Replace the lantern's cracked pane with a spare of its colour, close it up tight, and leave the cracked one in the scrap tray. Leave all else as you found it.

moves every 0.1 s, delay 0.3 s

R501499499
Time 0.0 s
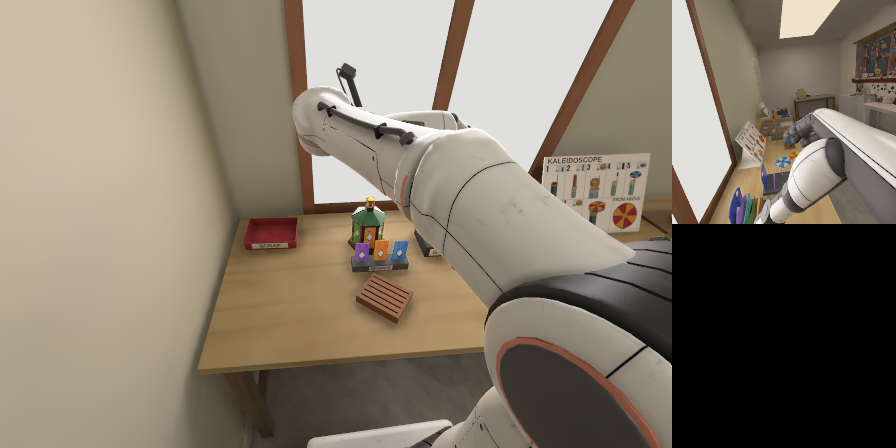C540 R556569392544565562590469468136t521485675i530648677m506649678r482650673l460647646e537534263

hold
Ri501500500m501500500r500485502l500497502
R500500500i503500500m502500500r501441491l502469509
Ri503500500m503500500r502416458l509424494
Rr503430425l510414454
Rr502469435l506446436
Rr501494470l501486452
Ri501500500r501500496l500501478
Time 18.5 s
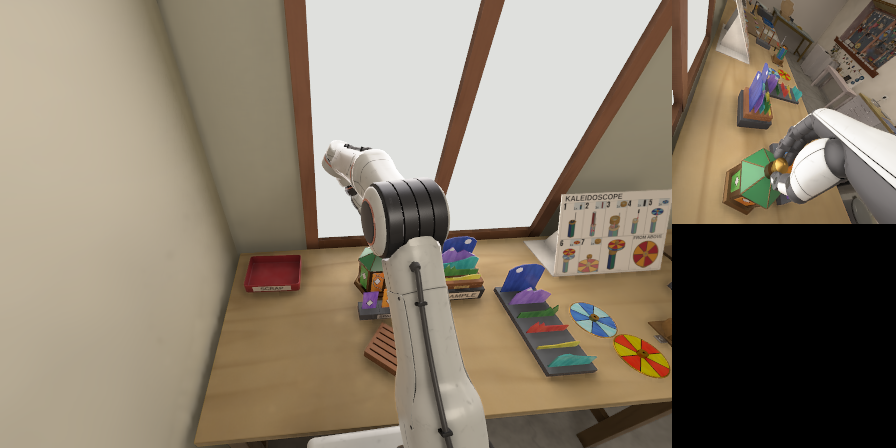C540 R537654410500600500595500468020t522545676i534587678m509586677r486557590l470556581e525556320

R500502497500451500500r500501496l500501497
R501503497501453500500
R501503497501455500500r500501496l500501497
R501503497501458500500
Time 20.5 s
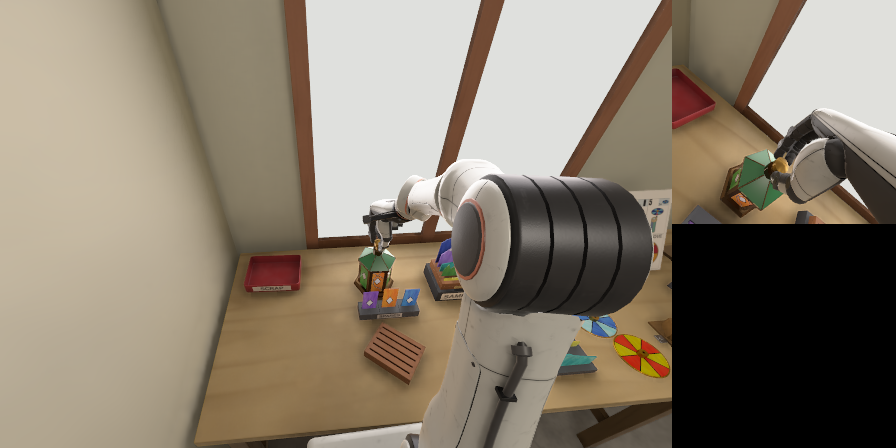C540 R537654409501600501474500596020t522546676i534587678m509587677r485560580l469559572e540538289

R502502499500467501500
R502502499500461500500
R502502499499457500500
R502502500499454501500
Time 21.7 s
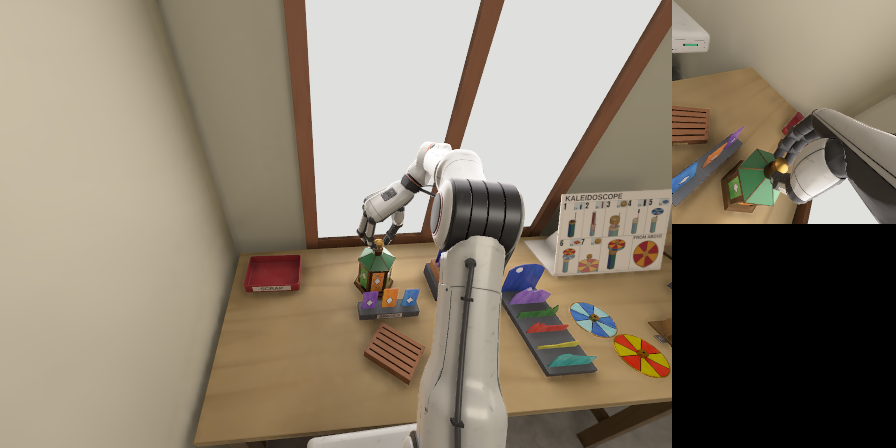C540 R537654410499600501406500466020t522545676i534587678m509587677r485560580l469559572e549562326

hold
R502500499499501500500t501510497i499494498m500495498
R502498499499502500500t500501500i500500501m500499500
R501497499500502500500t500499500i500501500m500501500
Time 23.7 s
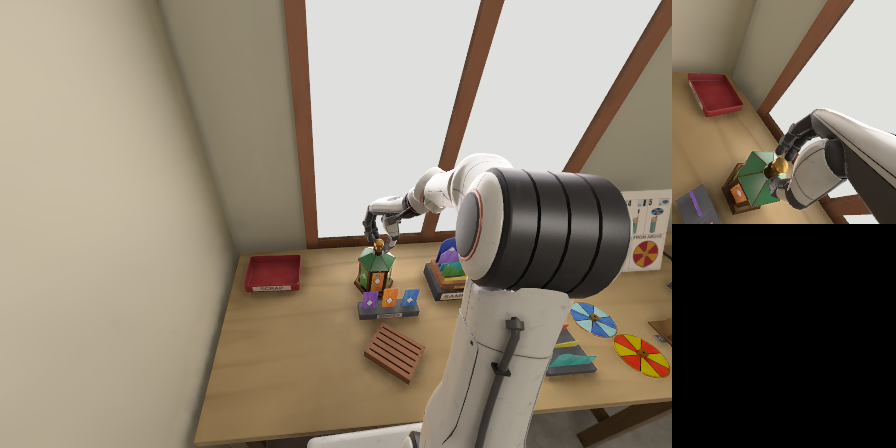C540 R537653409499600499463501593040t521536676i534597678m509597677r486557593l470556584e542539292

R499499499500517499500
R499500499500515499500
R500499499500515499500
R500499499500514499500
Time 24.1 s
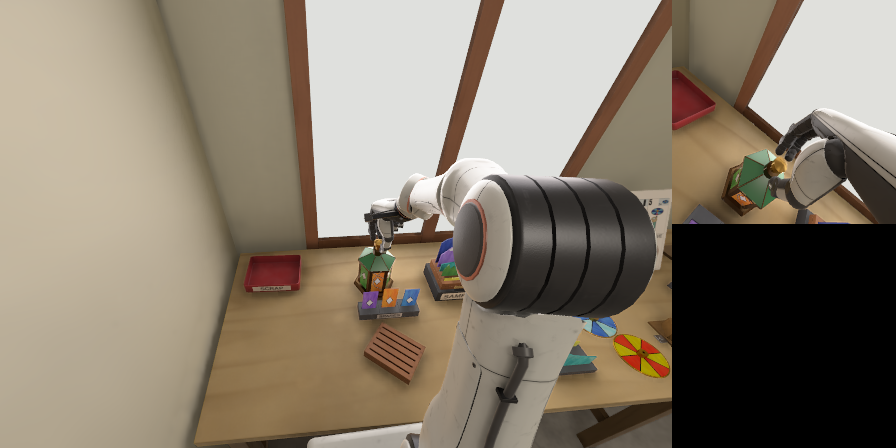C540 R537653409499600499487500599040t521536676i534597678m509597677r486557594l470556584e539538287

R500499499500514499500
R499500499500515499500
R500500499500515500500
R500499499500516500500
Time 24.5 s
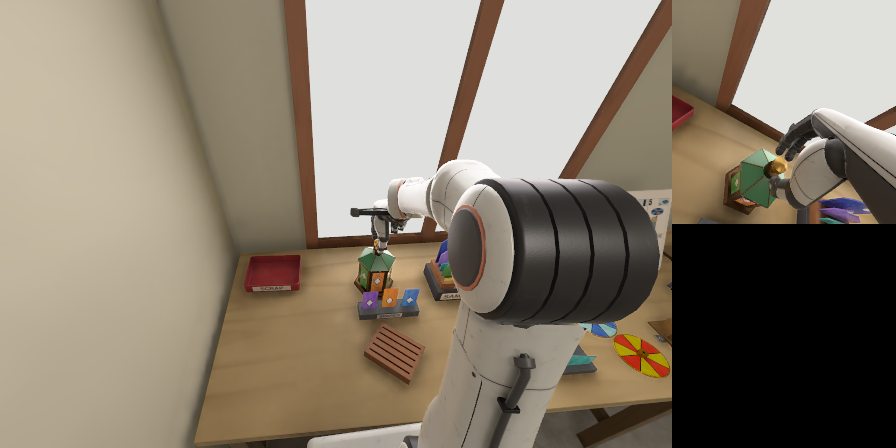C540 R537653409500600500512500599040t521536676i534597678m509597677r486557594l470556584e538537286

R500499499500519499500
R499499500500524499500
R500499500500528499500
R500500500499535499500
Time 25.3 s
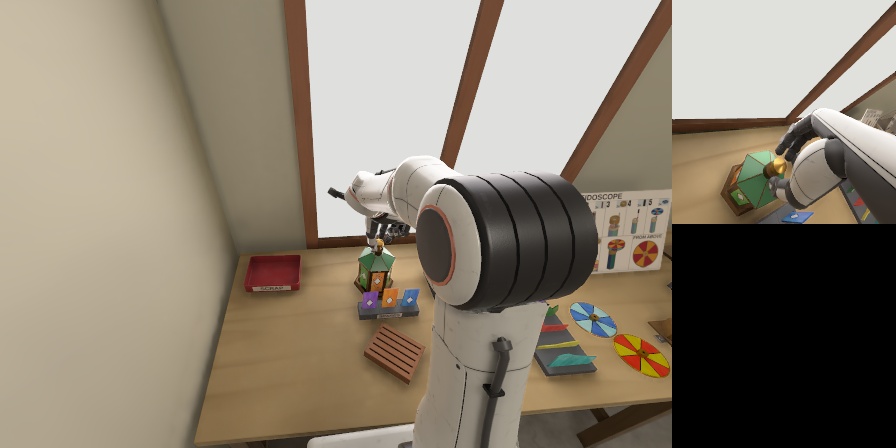C540 R537653409499600501581500559040t521536676i534597678m509597677r486557594l470556584e532540293

R499501499498548500500
R498502500498549500500
R499501499498550501500
R500502499498551501500
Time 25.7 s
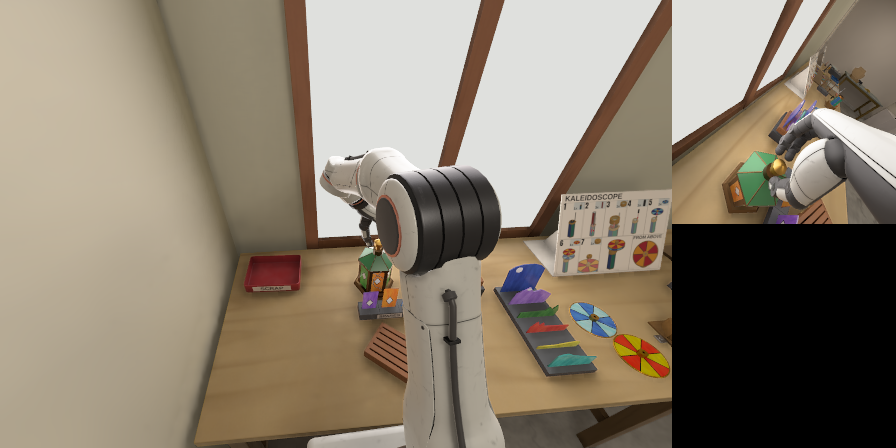C540 R537652410500600502599500490040t521536676i534597678m509597677r486557594l470556584e526549310

R500501499498549502500
R499502500498542502500
R500501500499533502500
R500501499499518502500
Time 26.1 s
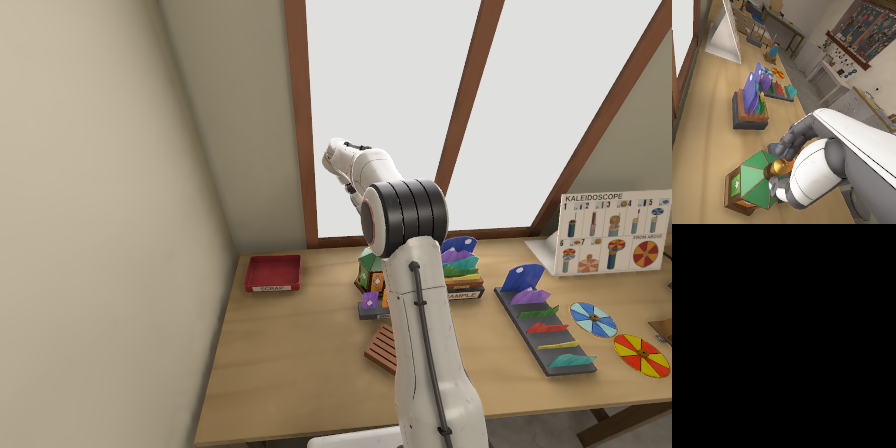C540 R537652410501600501572500431040t521536676i534597678m509597677r486557594l470556584e526565328

hold
hold
R500500498500500500500
R500500499
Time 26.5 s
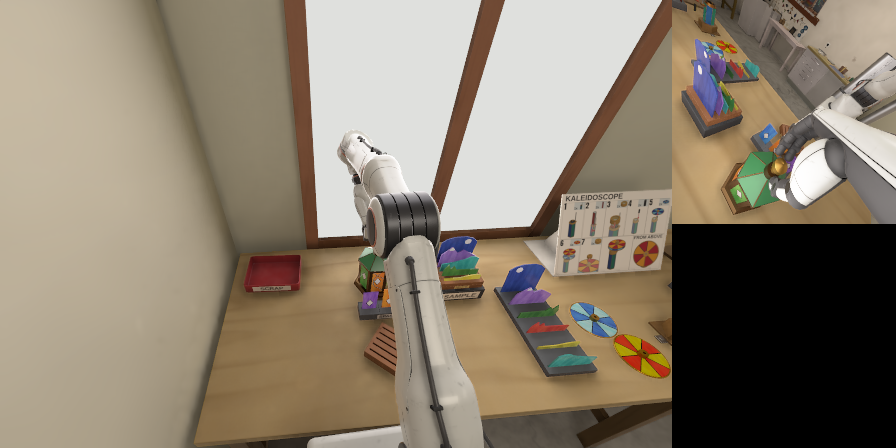C540 R537653410500600500547500412040t521536676i534597678m509597677r486557594l470556584e528573335

Rt500504501i500494500m500496501
R500500499500498501500t500509501i500489500m500490501
Rt500511500i500488500m500488500
R500499498500498500500t500505500i500494500m500494500
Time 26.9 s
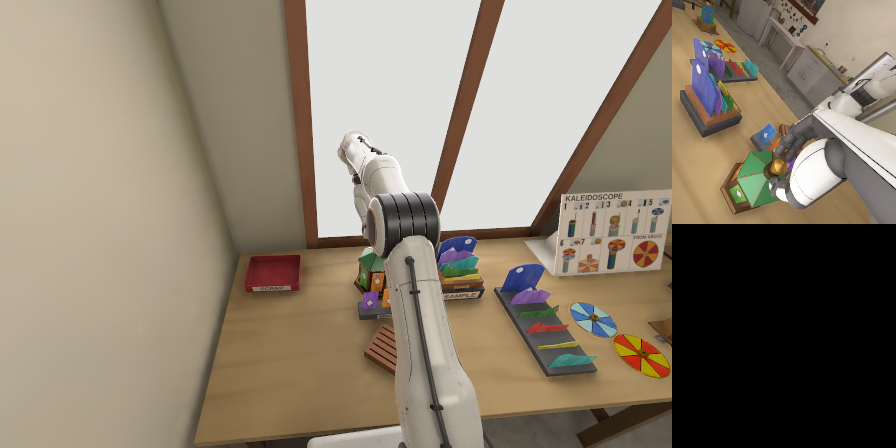C540 R537653410500600500547500412038t521537676i534596678m509597678r486557594l470556584e528573335

R500499499500492500500m500499499
R500501499500482500500t501508497i499494498m500496498r500500499l500500499
R500502498501471500500t501517495i498490497m500492497r500500496l500500496
R500503498501458499500t502523493i497487496m499489496l501500496
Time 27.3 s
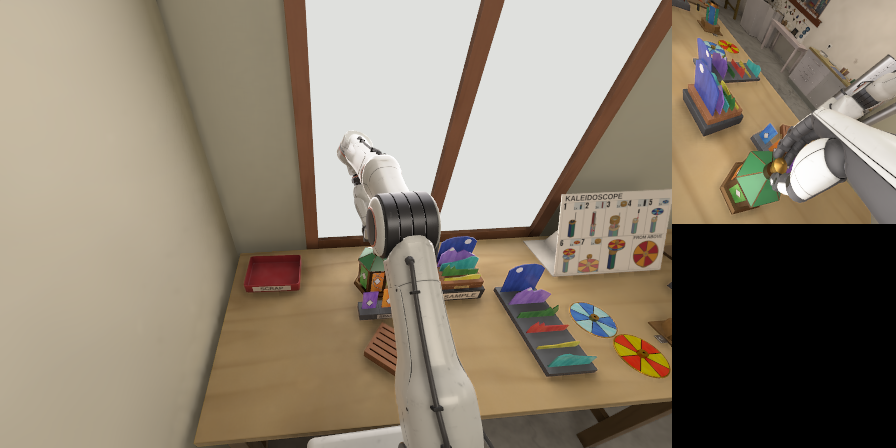C540 R537653410500600500553500415024t521543677i535588679m509588679r486557594l470556584e528572334

R500503498501451499500r500500496l501501496
R499503498500449500500t502523493i498488496r500500496l501501496
R500503498500449500500r500501496
R500503497501450499500r500501496l500501497
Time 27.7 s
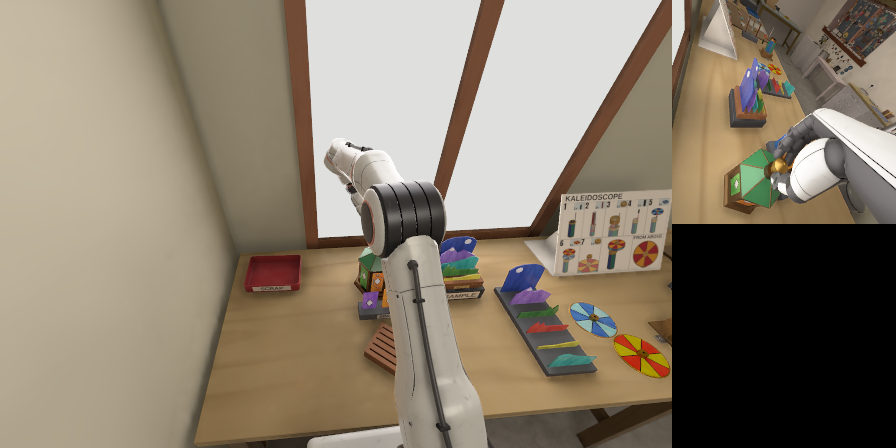C540 R537654410500600500591500458020t521545676i534587678m508586677r486557589l470556580e525558322

R500502497501452500500r500501496l500501497
R501502497501452500500
R501503497501454500500r500501496l500501497
R501502497501456500500
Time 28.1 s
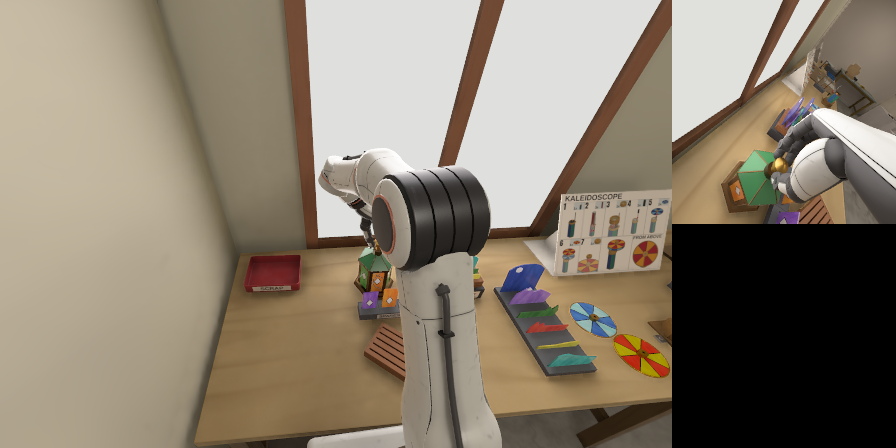C540 R537654410500600499595500532020t521545676i534587678m508586678r486557584l470558576e528545304

R501502497501459500500
R501503497501466501500r499502499l500501499
R501503497500471501500
R501502498500477501500
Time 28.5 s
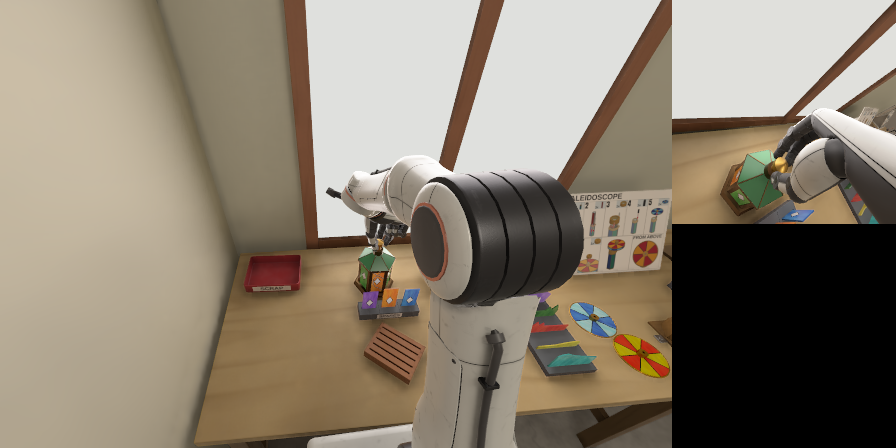C540 R536654409501600500555500583020t521545676i534587678m508586678r486558581l469559573e534538290

R501503498501482501500i497486496r500502499
R501503498501484501500
R501503498500486500500
R501503498499486500500
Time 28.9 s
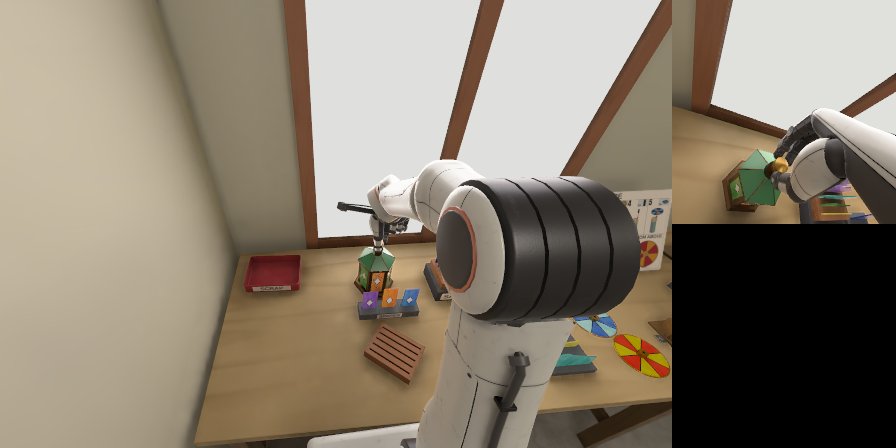C540 R537654409500600500521500598020t521546676i534587678m508586678r486560580l469560573e537537286

R501502498499486501500
R501502498500486501500
R501502498500486501500
R501502498500485501500
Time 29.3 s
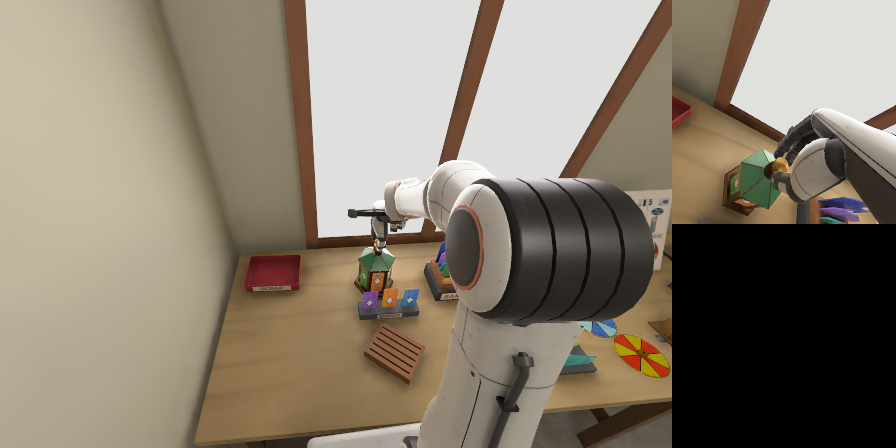C540 R537654409500600500498500600020t521546676i534588679m508586678r486561580l469560572e538537287

R501502498499484501500
R501502498499482500500
R501502498500478500500
R501502499500474501500
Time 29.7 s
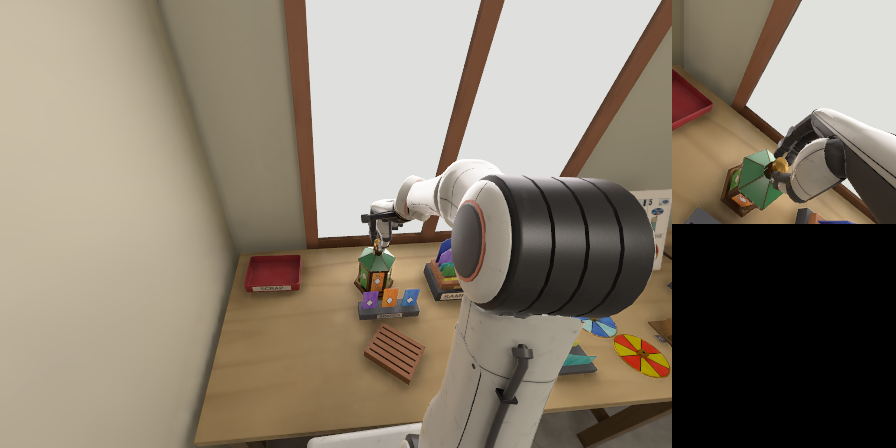C540 R537654409501600500474500597020t521546676i534588679m508586678r486561580l469560572e540538289

R501502499500470501500
R501502499500464501500
R501502499499459501500
R501502500499454501500
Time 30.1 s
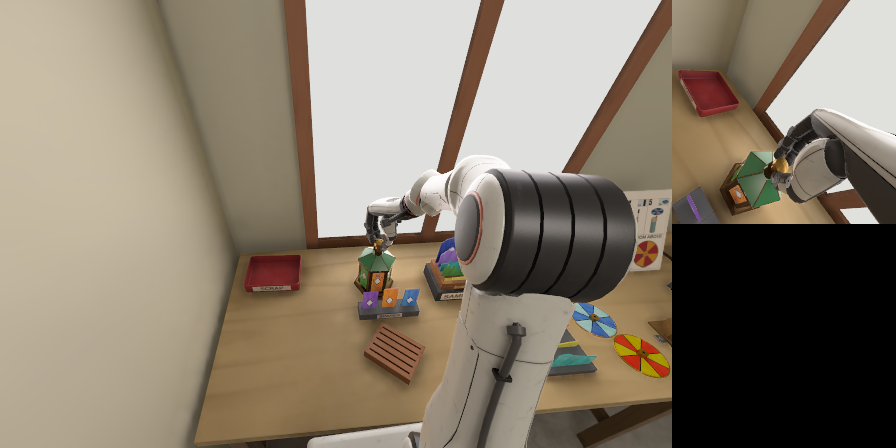C540 R537654409501600501443500582020t521546676i534588679m508586678r486561580l469560572e543540295

R501502500499453500500
R501502499499452500500
R501502500499452500500
R501502500498460500500
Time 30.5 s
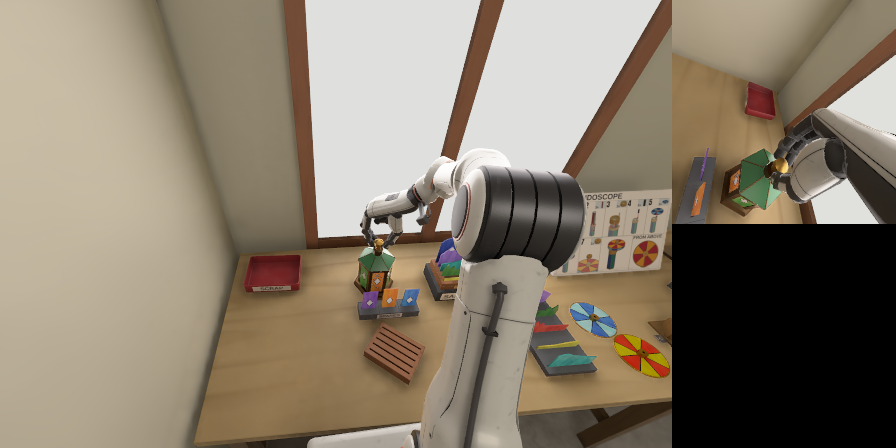C540 R537654409501600502402501521020t521546676i534587679m508586678r486561580l469560572e548549311

R501502499498470500500
R501502499498484500500
hold
R501502499499499499500
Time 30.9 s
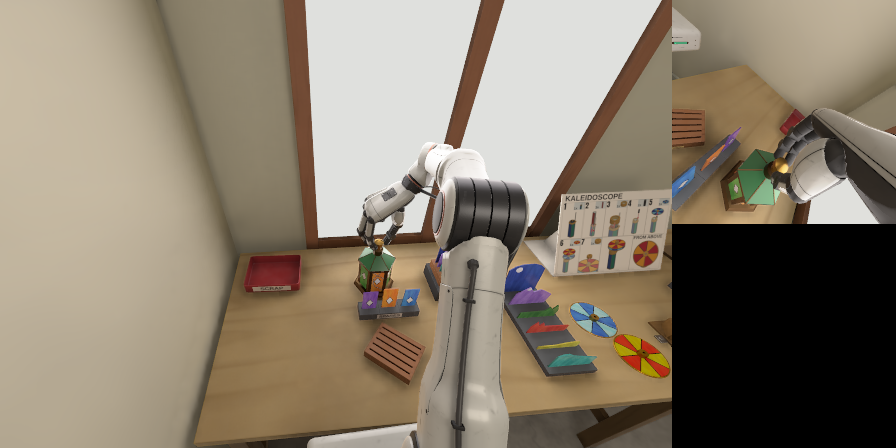C540 R537654409500600501405500468020t521546676i534587679m508586678r486561580l469560572e549562325

hold
hold
R501500499500501500500t502516495i498489496m500493497
R501498499500502500500t501505499i499496499m500498499
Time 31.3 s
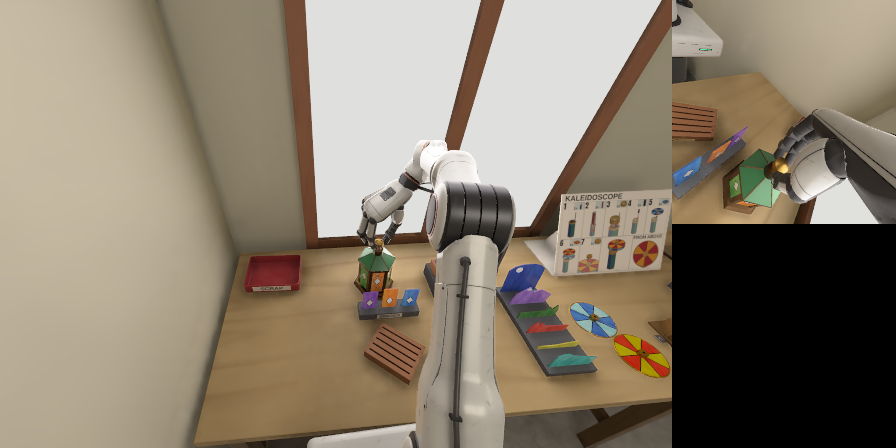C540 R537654410500600500406500466020t521546676i534587679m508586678r486561580l469560572e549563327

R501497499500502500500t500499500i500501500m500501500
R501497499500503500500t500499500i500501500m500501500
R501497499500504500500t500498500i500502500m500501500
R501497499500506500500t500498500i500502500m500502500
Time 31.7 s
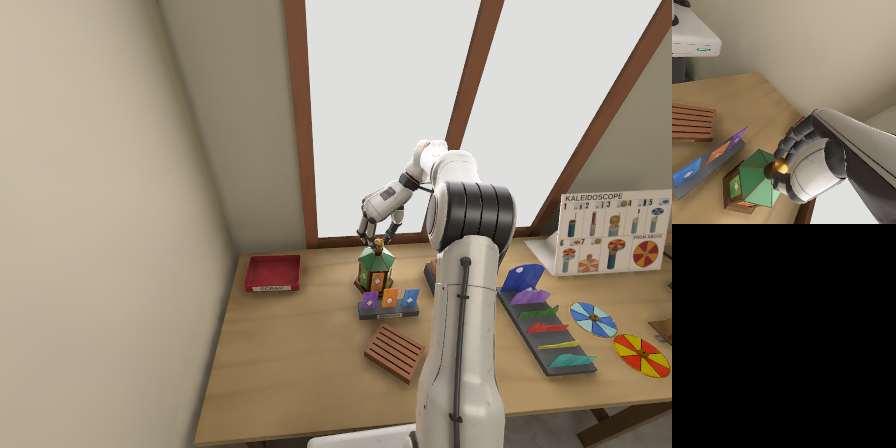C540 R537653410500600500405500468023t520544677i534589679m508588678r486561580l469560572e549563327

R500498498500514500500t500495500i500506500m500505500r500499502l500499502
R500498498500524500500t501493500i500508499m500509499r500500505l500500504
R501498498501536500500i500506499m501507499r500499506l500498505
R500499498501545501500i500502500m501503500r500495506l501497508
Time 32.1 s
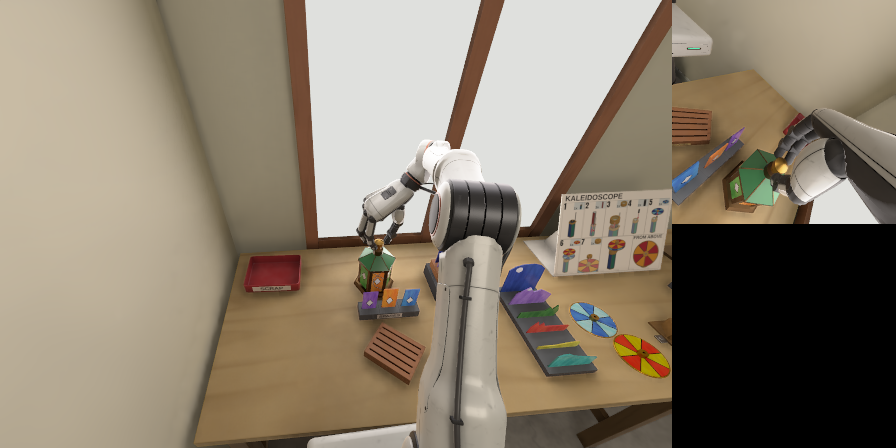C540 R537653409500600499402500480029t520541677i534592679m508591678r486561580l469559573e549560324

R500498498501548501500r500496506
R500498498501549500500i500499500r500499506l501500504
R500498497502546500500r500501505l501500502
R499499497502542500500r500500503l501500502
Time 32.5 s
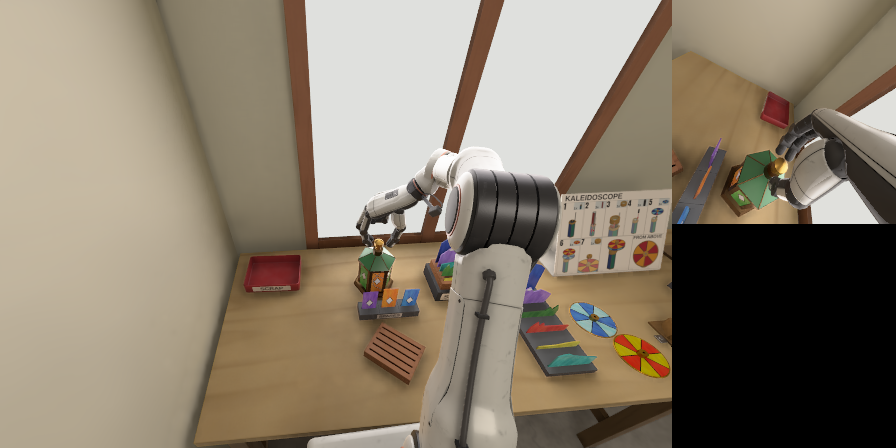C540 R537653409500600498408501540040t521536676i534598678m509597678r486556588l469556581e548548309

R500499498501535499500r500500502
R499499498501529499500l500499501
R499499498501525499500
R499499498501522499500
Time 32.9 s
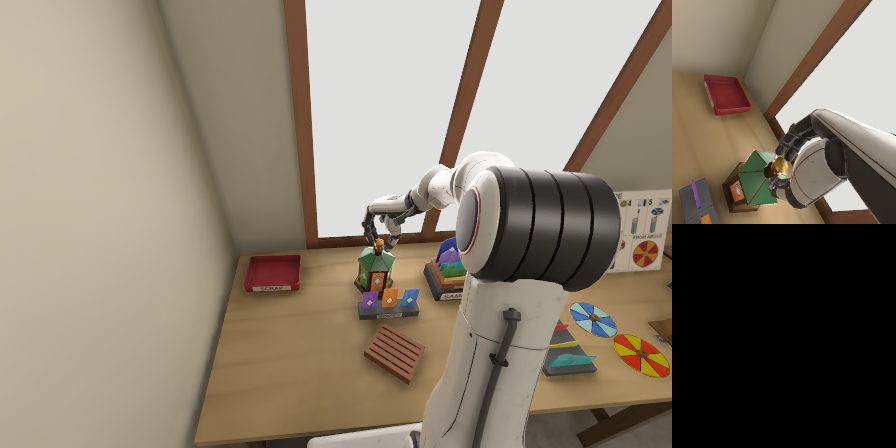C540 R537653409499600499449501586040t521536676i534597678m509597678r486557593l470556584e543540294

R499499499501519499500
R499499499500517499500l501500500
R499499499500515499500
R500499499500514499500
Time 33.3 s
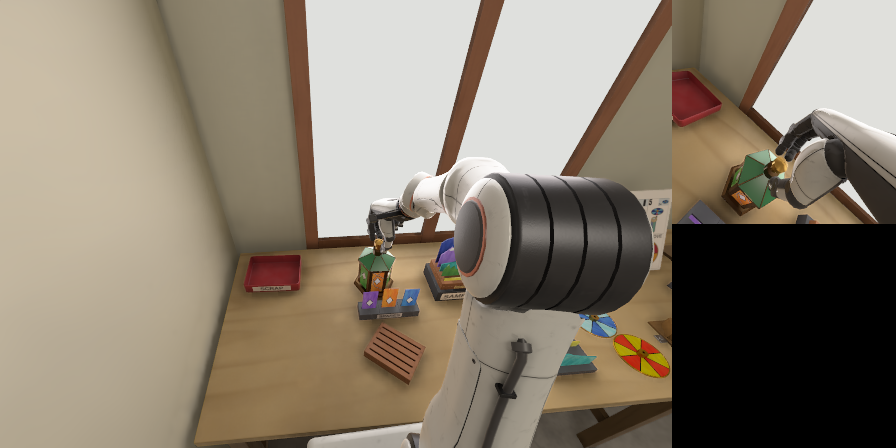C540 R537653409499600500481500598040t521536676i534597678m509597678r486557594l469555584e540538288

R500500499500514499500
R500500499500514499500
R499499499500514499500
R500499499500515499500
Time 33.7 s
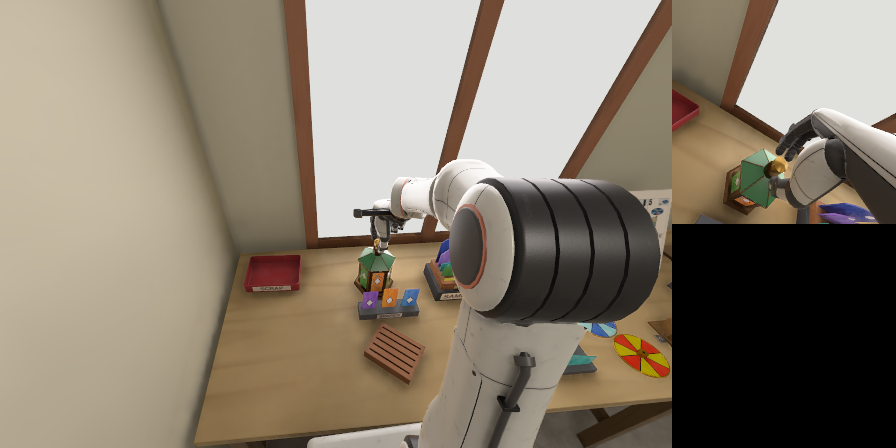C540 R537653409499600500504500600040t521536676i534597678m509597678r486557594l470555584e538537286

R500499499500516499500
R500499499500520500500
R500499500500524500500
R499500500500528499500
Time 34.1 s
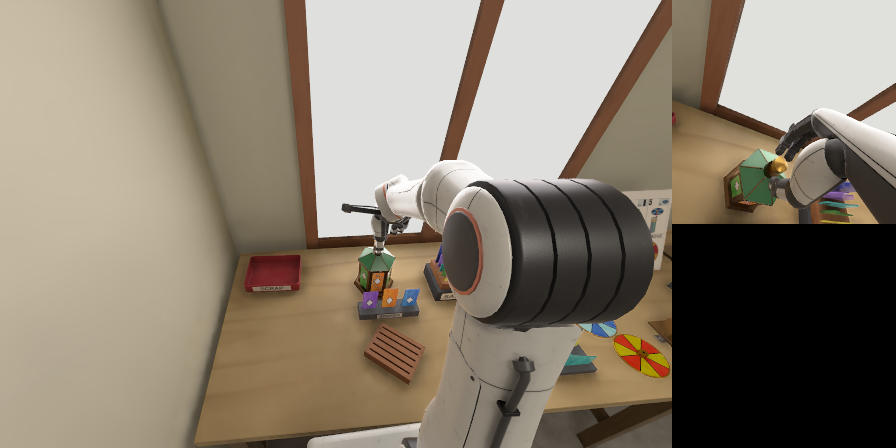C540 R537653409500600500530500595040t521536676i534597678m509597678r486557594l470555584e536537286

R499500500499534499500
R499500500499541499500
R499500500499546499500
R498501499499547500500
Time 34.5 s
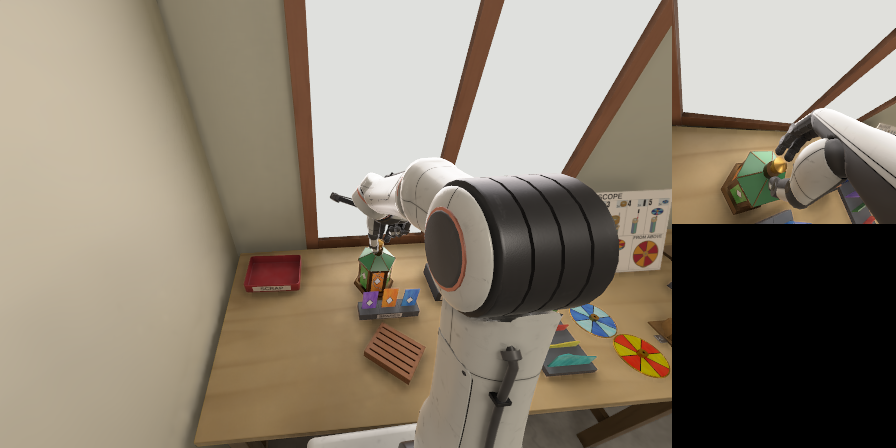C540 R537653409499600500564500577040t521536676i534597678m509597678r486557594l470555584e533539290

R498501499499547500500
R499501499498548500500
R499501499498550501500
R499501499498551501500
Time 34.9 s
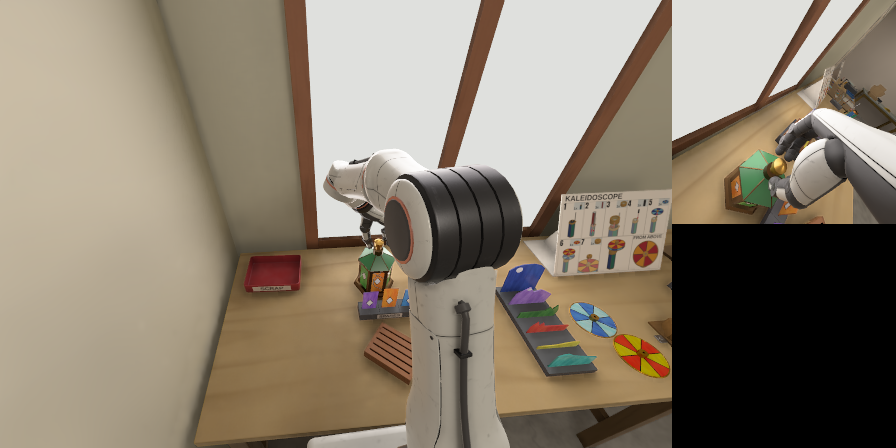C540 R537652410500600502598500518040t521536676i534597678m509597678r486557594l470555584e527546305

R499502500498551501500
R500502500498550502500
R500502499498542502500
R500501499499532502500
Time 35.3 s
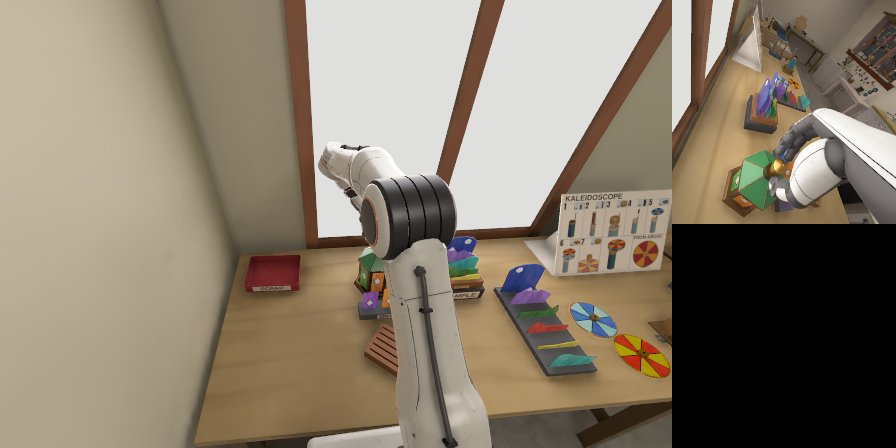C540 R537652410501600501578500437040t521536676i534597678m509597678r486557594l470555584e525561325

R499501499499518502500
hold
hold
hold
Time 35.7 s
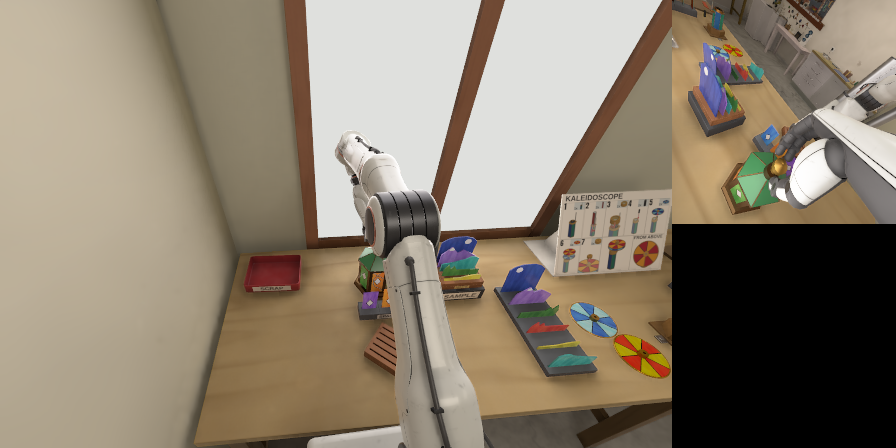C540 R537653410501600500547500412040t521536676i534597678m509597678r486557594l470555584e528573335

hold
hold
hold
R500500498
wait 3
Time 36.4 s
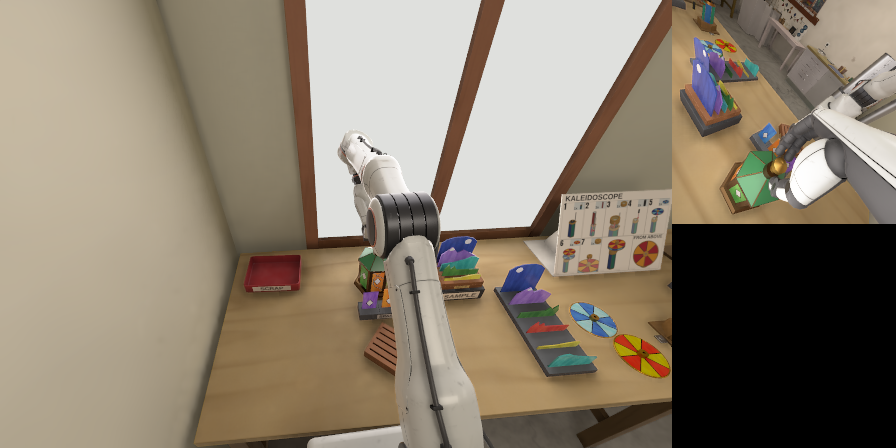C540 R537653410500600500547500412040t521536676i534597678m509597678r486557594l470555584e528573335

R501499499500499500500t500505500i500495500m500495500
R501499499500498500500t500510500i500489500m500489500
R500499499501498500500t500511500i500488500m500488500
R500500499501496500500t500501500i500498500m500499500
R500501499500487500500t501507498i499496498m500498498r500500498l500500498
R500502499500476500500t501515495i498493497m499495496r500500496l501500496
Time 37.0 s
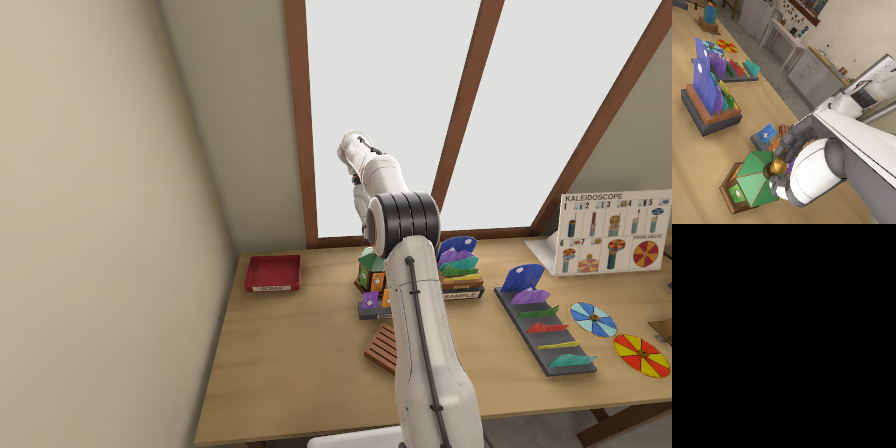C540 R537653410500600500549500413026t521542677i534590678m509589678r486557594l470555584e528572334

R500502499500463500500t502518495i498491497m499492497r500500496
R500503498501453499500t502518494i498490497m499492497r500500496l501501496
R500502498501449499500r500500496l501501496
R500502498501448499500t502519494i499488496m500492497r500500496
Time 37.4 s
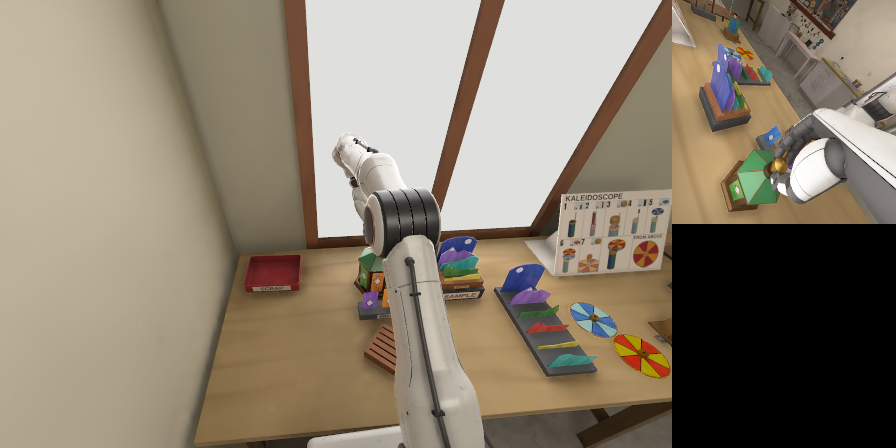C540 R537654410499600500576500435021t521546676i534589678m509587677r486557590l470555581e525565328

R501502498501450499500i499488497r499501496l500501497
R501502498501451500500r499501496l500501497
R501502498501453500500
R501502498501453500500r500501497l500501497
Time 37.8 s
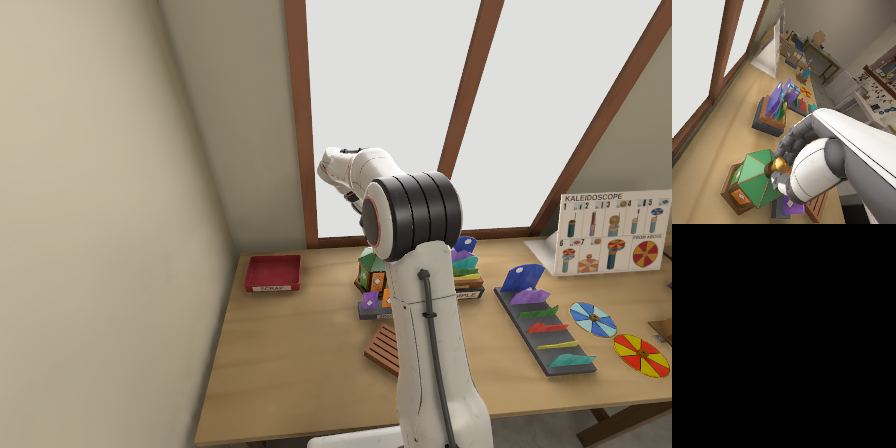C540 R537654410500600500600500497020t521546675i534588677m508587677r487557586l471556577e526549310

R501502498501454500500
R501502498501456500500
R501502498501464500500r500502498l500501499
R501502498501470501500
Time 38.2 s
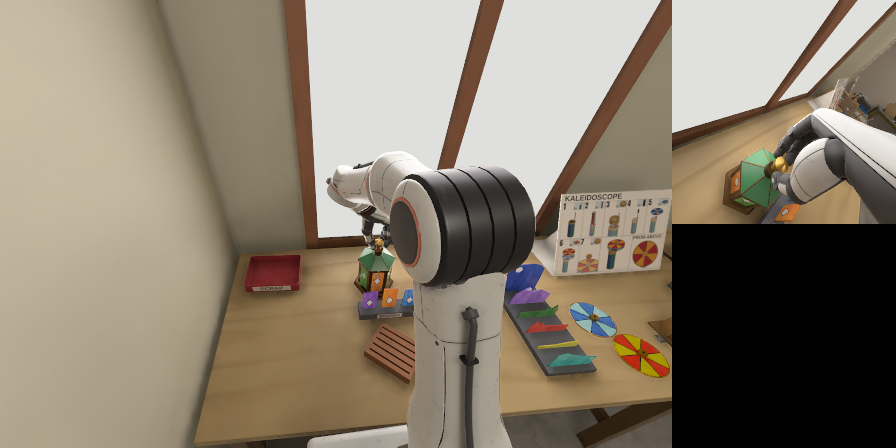C540 R536654409500600499571500570020t521546675i534588678m509587677r486558581l469558573e532540293

R501502498500475501500
R501502499500480501500r499502499
R501502499500483501500
R500502498500485501500
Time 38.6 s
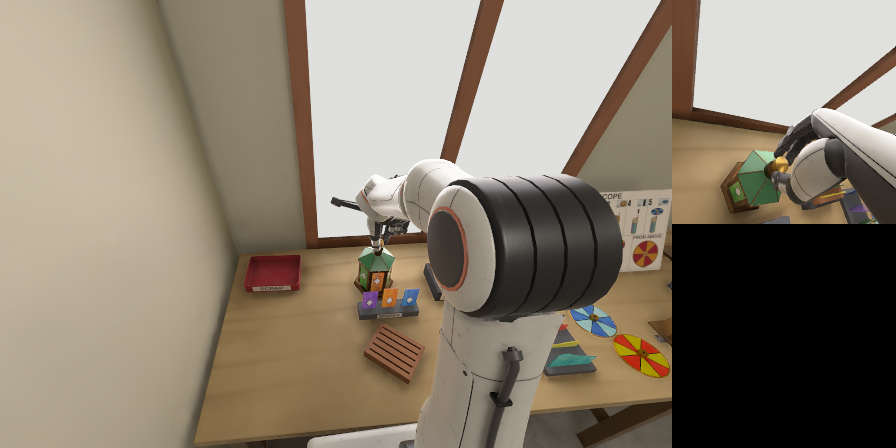C540 R537654409500600500535500594020t521546675i534588678m509587677r486560580l469559572e536537287

R500502498500486500500
R500502499500486500500
R500502499500486501500
R501502499500486501500
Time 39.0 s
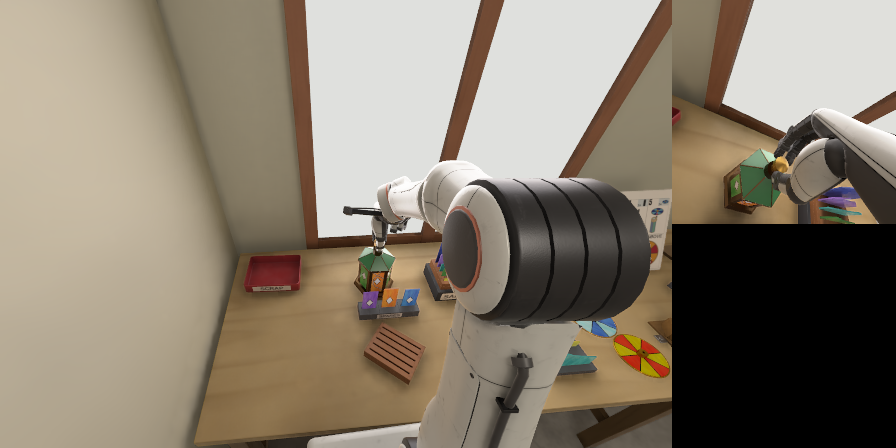C540 R537654409501600500507500600020t521546675i534588678m509587677r486561579l469559572e537537286

R500502499500486501500
R500502499499485501500
R500502499499482501500
R500502499500479501500
